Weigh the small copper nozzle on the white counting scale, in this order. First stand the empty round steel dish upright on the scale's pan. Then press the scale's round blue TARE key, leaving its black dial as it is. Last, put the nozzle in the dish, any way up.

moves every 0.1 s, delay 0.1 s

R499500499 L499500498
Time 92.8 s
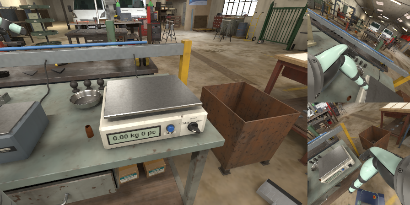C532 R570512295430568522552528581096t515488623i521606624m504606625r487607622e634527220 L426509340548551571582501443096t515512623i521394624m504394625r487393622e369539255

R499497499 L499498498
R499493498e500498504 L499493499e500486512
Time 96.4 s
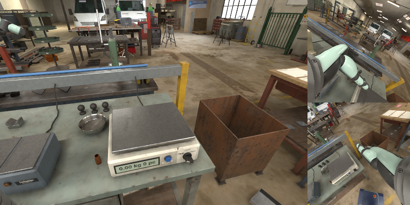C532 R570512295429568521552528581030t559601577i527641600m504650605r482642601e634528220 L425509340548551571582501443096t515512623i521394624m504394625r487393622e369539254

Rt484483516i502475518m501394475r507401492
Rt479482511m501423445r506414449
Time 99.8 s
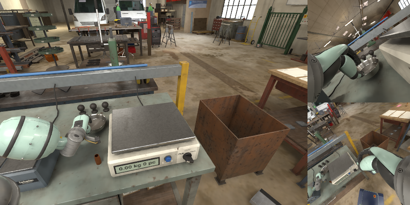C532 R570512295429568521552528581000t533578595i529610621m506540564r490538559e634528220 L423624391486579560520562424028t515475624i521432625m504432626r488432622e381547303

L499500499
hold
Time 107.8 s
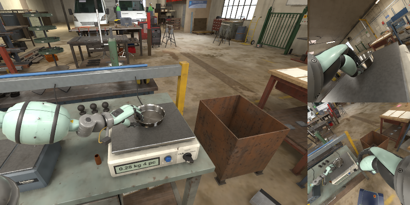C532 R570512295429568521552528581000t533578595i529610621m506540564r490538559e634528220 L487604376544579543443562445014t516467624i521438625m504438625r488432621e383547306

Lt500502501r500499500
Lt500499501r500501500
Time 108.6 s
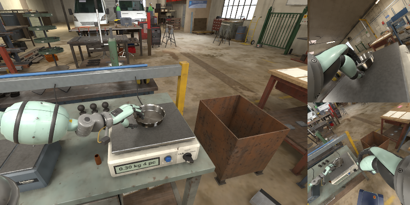C532 R569515295430568521551527582000t533578595i529610621m506540564r490538559e634529219 L486603375544579543443562445033t515477624i521429625m504429625r488426622e382546304

R494545504508493495500 L475477491497496498500
R494550505509492495500 L466483493493493497500
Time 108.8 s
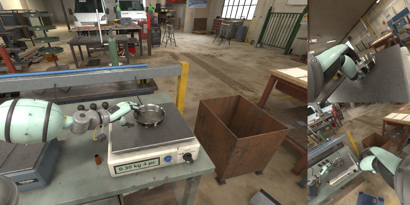C532 R569522296431569522548522585000t533578595i529610621m506540564r490538559e636535217 L483598374544579543445561444041t515481624i521425625m504425625r488423622e380544300

R494551506509492495500 L459490496491490496500
R493552507509492495500 L453496499489489495500
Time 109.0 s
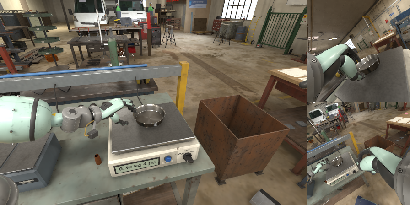C532 R568534298432570522544514589000t533578595i529610621m506540564r490538559e637543215 L476594373544580541449559438042t515481624i521425625m504425625r488424622e376540294

R493553507509492495500 L449500500488488494500
R494552506509492495500e498533487 L449502500488487494500
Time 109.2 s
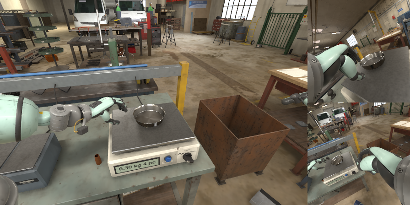C532 R567545300433571523538506592000t533578595i529610621m506540564r490538559e637551211 L466593372543582538457556429042t515481624i521425625m504425625r488424622e374537286

R494552506509492495500 L450506500488487494500
R494552506509492495500 L453510500488487495500
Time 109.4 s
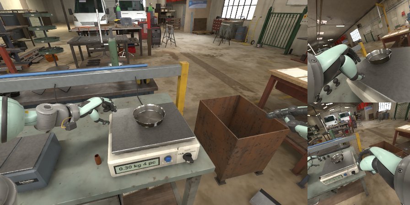C532 R565557302434572523532499595000t533578595i529610621m506540564r490538559e637558207 L456594372544583535467551420042t515481624i521425625m504425625r488424622e372534279

R494552506509492495500 L458514500488487495500
R494552507509493495500 L463519500488488495500
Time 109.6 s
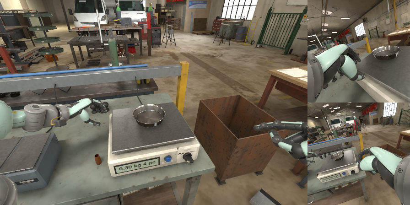C532 R564569303436573524526491596000t533578595i529610621m506540564r490538559e636564205 L445596373544584531477544413042t515481624i521425625m504425625r488424622e371533275

R494553507509493495500 L468524500488487495500
R494552506509492495500 L473529498488487495500
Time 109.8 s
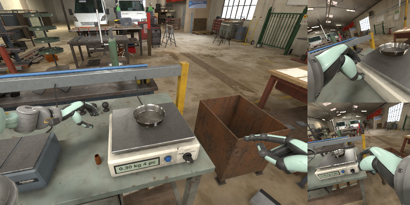C532 R563580305437573526520483597000t533578595i529610621m506540564r490538559e635571202 L437600373545585527488536408042t515481624i521425625m504425625r488424622e371531273

R493552506509492495500 L478532495488487495500
R492552507509492495500 L483531491489487495500
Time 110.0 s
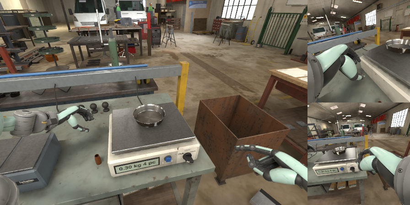C532 R562592307438574527513476596000t533578595i529610621m506540564r490538559e633577200 L432606372546585524498528404042t515481624i521425625m504425625r488424622e371532273

R488551508510492494500 L489528484488487495500
R484549510510492494500 L497523477488488495500
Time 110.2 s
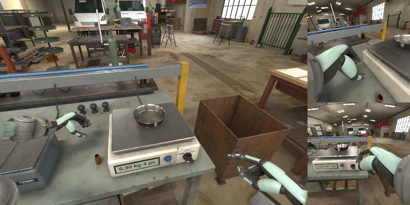C532 R561604308439574528506469595000t533578595i529610621m506540564r490538559e630582199 L428613370548585521509519402042t515481624i521425625m504425625r488424622e371533274

R478547512510492494500 L503519470488488495500
R472543514510491495500 L508513465489488495500
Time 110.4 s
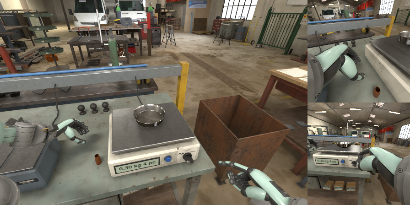C532 R558615311440575530498462592000t533578595i529610621m506540564r490538559e628587201 L428618366549585518519510402042t515481624i521425625m504425625r488424622e371532274

R467537515510491495500 L509508468491490496500
R462532517510492494500 L507505476493493497500
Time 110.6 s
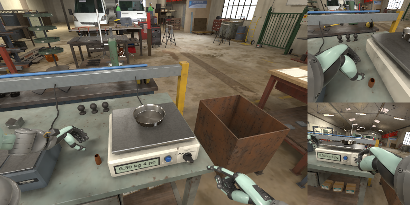C532 R552624314441574531490455589000t533578595i529610621m506540564r490538559e624592206 L430621359551584516528501404042t515481624i521425625m504425625r488424622e371531273

R459527517509492494500 L504502486496497498500
R457523517509492495500
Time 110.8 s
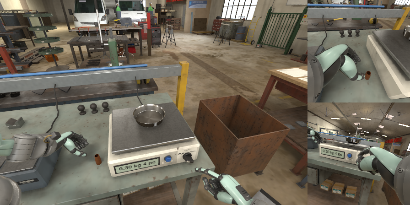C532 R544632319442574533483449584000t533578595i529610621m506540564r490538559e620597213 L431622353553584514534495406042t515481624i521425625m504425625r488424622e371530272

R465517514507494496500 L499500498499500500500
R473511510505496497500
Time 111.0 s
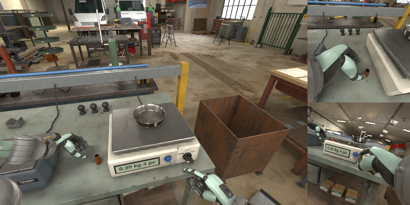C532 R536637323443574535476444579000t533578595i529610621m506540564r490538559e615600220 L432622352553584514535493406042t515481624i521425625m504425625r488424622e371529271

R484505505503498498500
hold
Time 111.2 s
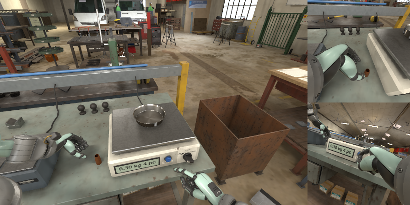C532 R530640325443574536472442576000t533578595i529610621m506540564r490538559e612602224 L432622352553584513535492407042t515481624i521425625m504425625r488424622e371529271

hold
hold
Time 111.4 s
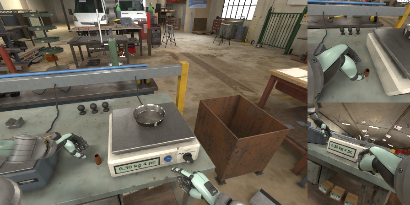C532 R529641326444574536471441575000t533578595i529610621m506540564r490538559e611602225 L432622352553584513535492407042t515481624i521425625m504425625r488424622e371529272

hold
R497499498
R497499499 L499501499t500498500i500501500m500501500r500502500
R496499502 L501504499t500496500m500500501
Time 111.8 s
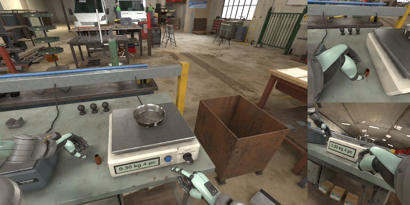C532 R529641326444574536471441575000t533578595i529610621m506540564r490538559e610603225 L432622352553584513535492406042t515481624i521425625m504425625r488424622e371529272

R495499507 L504509500501500500500t500491499i500504500m500501500r500503500
R494499513 L508516502t500499500i500502500m500502500
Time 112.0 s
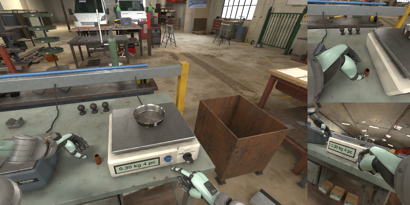C532 R528641327444574536471441575000t533578595i529610621m506540564r490538559e610603226 L433623352553584513535492406040t515480624i521426625m504425625r488426622e371530272

R493499516 L510520503t500497500i500502500r500501500
R493498514 L510520503500500501500t500503500m500502500
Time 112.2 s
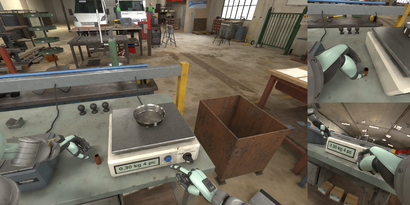C532 R528641330444574536471441575000t533578595i529610621m506540564r490538559e609602230 L435626353553584513534493406034t515475624i521428625m504426625r488427621e371533275

R495499508 L509517501
R496499504 L508514500
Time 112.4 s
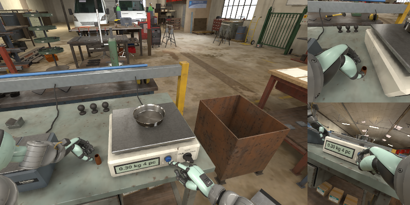C532 R526641333444574536471441575000t533578595i529610621m506540564r490538559e608601233 L437631353553584513534493406033t515476624i521428625m504427625r488427621e372537278

R497499502 L507513500i500499500
R497499501 L505510500
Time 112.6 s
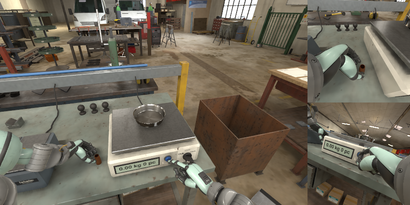C532 R526641335444574536471441575000t533578595i529610621m506540564r490538559e607600234 L439634354553584513534493406035t515478624i521428625m504428625r488427621e372539282

R497499499i499501500 L503507500t500499500i500501500m500501500r500502500
R498499496 L501504500t500496500i500504500m500505500r500505500
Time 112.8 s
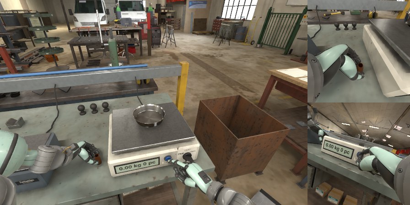C532 R526641336444574536471441575000t533578595i530609622m506540564r490538559e607600236 L441636354553584513534493406036t515478624i521428625m504428625r488427621e373541285

R499499491499500500500i498502499
R501498484 Lt500496500i500504500m500505500r500505500
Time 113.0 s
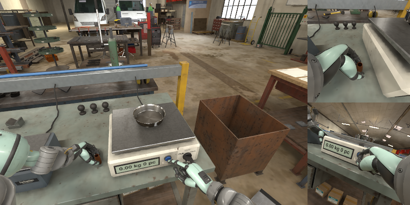C532 R526641335444574536471441575000t533578595i530609622m506540564r490538559e608600235 L441637354553584513534493406033t515477624i521429625m504429625r488429621e373541285

R504497477 Lt500497500i500504500m500505500r500505500
R508496470 Lt500497500i500504500m500505500r500505500
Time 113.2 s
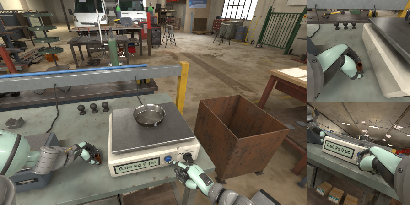C532 R527641332444574536471441575000t533578595i528610621m506540564r490538559e609601232 L441637354553584513534493406027t515474624i521432625m504433625r488433621e373541285

R512493467i501499500 Lt500497500i500504500m500505500r500505500
R514491467 Lt500497500i500504500m500505500r500505500
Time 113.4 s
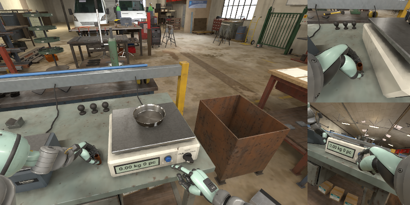C532 R529640327444574536471441576000t533578595i528611621m506540564r490538559e611602226 L441637354553584513534493406023t515473624i521434625m504436625r488436622e373541285

R514490469 Lt500501500i500504500m501500500r500505500
R509492477 Li500505500m500499500r500505500
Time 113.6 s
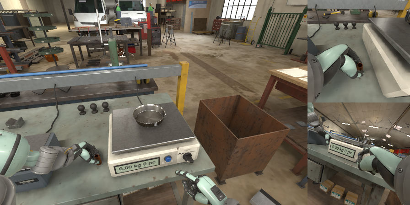C532 R533638320444575536471441576000t533578595i529610621m506540564r490538559e615601219 L441637354553584513534493406020t515472624i521437625m504438626r488439622e373541285

R505494485 L499499499i500505500r500505500
R501497492 L499494499t500495499i500501499m500502499r500502500
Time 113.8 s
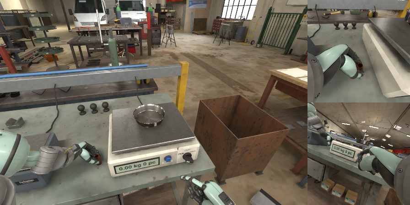C532 R536637315444574536471441576000t533578595i529609621m506540564r490538559e618599214 L441637355553584513534493406021t515473624i521439626m504437626r488442622e373541285

L499487499t501487497i500503498m500504498
R497499498 L499474498t502481495i500506497m500506498r500499500
